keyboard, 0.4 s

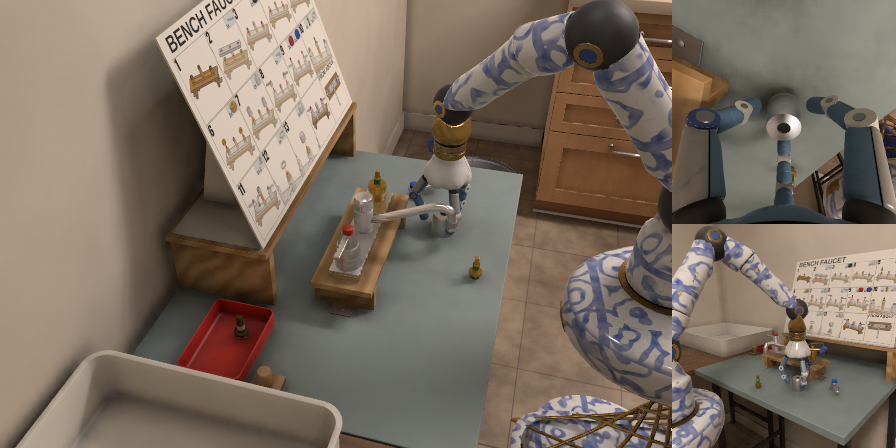R 198 836 1097, 0 100 -1, 95 0 -31, 59, tips 0 -38 147, 33 18 146, -32 19 146. Base. Camera 871, -1 61 79, 100 2 0

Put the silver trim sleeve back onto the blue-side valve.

> f1 s1 x9 thumb 0 5 0 index -4 -2 0 middle 4 -2 0
